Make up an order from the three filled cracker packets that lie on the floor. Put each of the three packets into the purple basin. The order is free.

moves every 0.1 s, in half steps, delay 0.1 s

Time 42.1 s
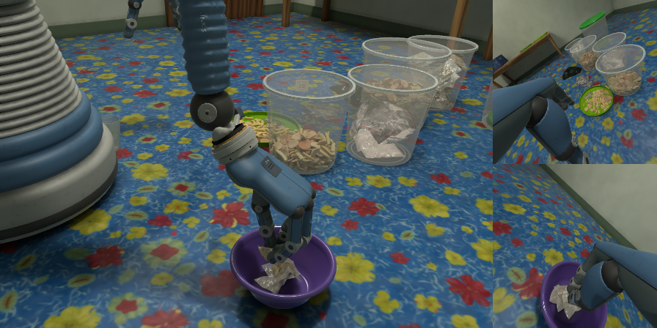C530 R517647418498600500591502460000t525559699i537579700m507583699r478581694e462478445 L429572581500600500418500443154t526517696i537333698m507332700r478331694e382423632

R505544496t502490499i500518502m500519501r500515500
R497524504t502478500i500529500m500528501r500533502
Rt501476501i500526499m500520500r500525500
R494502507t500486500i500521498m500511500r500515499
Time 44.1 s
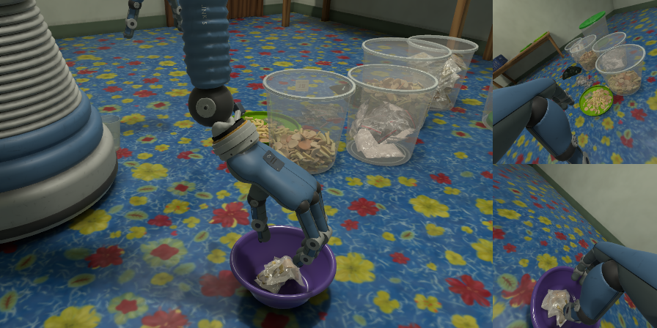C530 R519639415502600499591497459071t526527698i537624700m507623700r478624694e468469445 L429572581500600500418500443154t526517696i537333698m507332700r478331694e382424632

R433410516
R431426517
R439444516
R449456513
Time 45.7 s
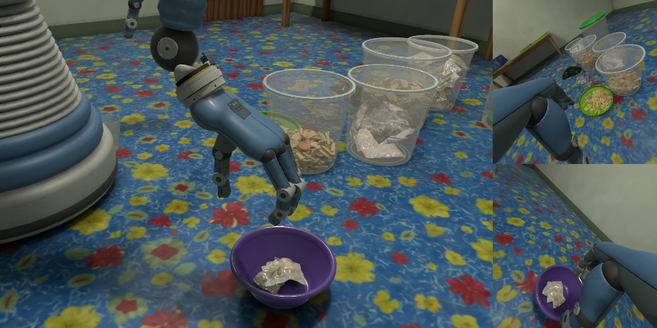C530 R503618419500600500591500459100t526512698i537637700m507638700r478639694e479447445 L429572581500600500418500443154t526517696i537333698m507332700r478331694e382423632

hold
hold
hold
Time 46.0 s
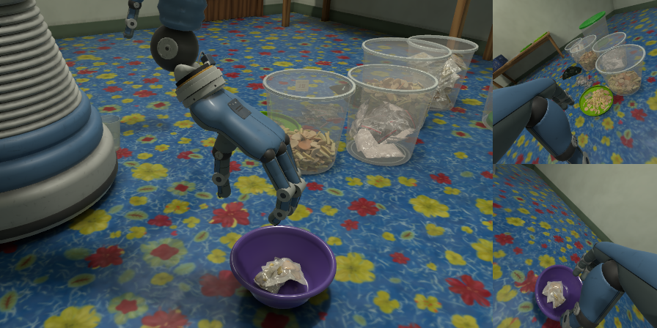C530 R503618419500600500591500459100t526512698i537637700m507638700r478639694e479447445 L429572581500600500418500443154t526517696i537333698m507332700r478331694e382423632

hold
hold
hold
hold
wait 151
done
